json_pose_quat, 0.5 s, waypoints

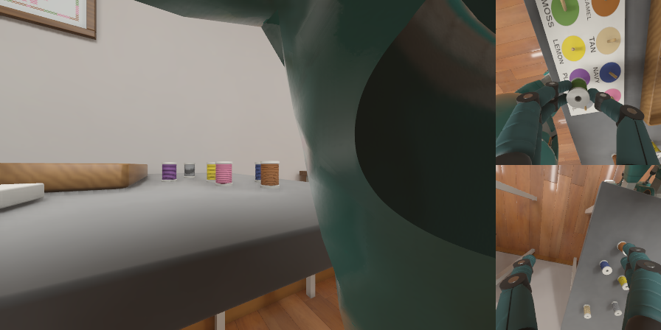R 280 -423 166, 0 0 -100, 0 100 0, 126, tips 0 -75 146, 12 74 147, -12 74 147. L 358 130 110, 0 -1 -100, 86 -51 1, 23, tips 0 22 145, 12 -18 146, -12 -20 147. Base. Head -43 0. Camera 150 -61 37, 74 -68 0, -68 -74 0
{"right": {"position": [0.280, -0.423, 0.166], "rotation": [0.000, 0.000, 1.000, 0.000], "gripper": 0.126, "thumb": [0.000, -0.075, 0.146], "index": [0.012, 0.074, 0.147], "middle": [-0.012, 0.074, 0.147]}, "left": {"position": [0.358, 0.130, 0.110], "rotation": [0.005, 0.869, 0.495, -0.001], "gripper": 0.023, "thumb": [0.000, 0.022, 0.145], "index": [0.012, -0.018, 0.146], "middle": [-0.012, -0.020, 0.147]}, "base": [0.000, 0.000, 0.000], "head": [-0.743, -0.001]}

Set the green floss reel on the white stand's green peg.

{"right": {"position": [0.280, -0.423, 0.167]}, "left": {"position": [0.382, 0.224, 0.108], "rotation": [0.002, 0.869, 0.495, 0.000], "gripper": 0.008, "thumb": [0.000, 0.012, 0.142], "index": [0.012, -0.011, 0.144], "middle": [-0.012, -0.011, 0.144]}}
